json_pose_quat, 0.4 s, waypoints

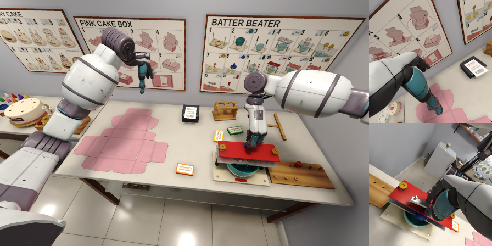R 532 -243 217, 0 1 -100, -100 -2 0, 15, tips 22 40 153, 34 73 154, 9 76 154. L 743 286 348, 0 0 -100, -100 0 0, 119, tips 21 13 152, 30 -130 154, 6 -130 154. Base. Camera 106 9 749, 68 8 -73, 12 -99 0
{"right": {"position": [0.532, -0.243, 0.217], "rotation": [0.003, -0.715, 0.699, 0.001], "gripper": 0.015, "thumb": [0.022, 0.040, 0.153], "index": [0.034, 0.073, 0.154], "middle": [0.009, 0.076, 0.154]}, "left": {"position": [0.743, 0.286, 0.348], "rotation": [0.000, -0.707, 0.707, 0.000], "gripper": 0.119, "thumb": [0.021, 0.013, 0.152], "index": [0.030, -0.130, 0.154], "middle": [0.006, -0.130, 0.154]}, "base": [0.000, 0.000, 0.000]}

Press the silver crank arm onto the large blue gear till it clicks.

{"right": {"position": [0.532, -0.242, 0.216], "rotation": [0.004, -0.716, 0.698, 0.001], "gripper": 0.000, "thumb": [0.023, 0.054, 0.149], "index": [0.032, 0.068, 0.152], "middle": [0.008, 0.068, 0.151]}, "left": {"position": [0.743, 0.287, 0.348]}}
